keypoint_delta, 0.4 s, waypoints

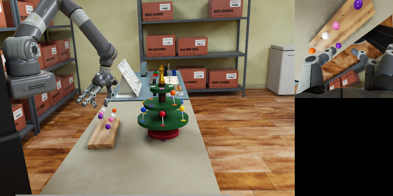R -271 410 1318, -21 97 -6, -68 -20 -71, 46, tips 0 -36 176, 30 125 157, 0 33 179, -30 122 159. Base. Camera 580, -1 28 96, 100 4 0

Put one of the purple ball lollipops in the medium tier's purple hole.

R490540521493499503499501509t500500500i500500500m500500500r500503497 B500500500
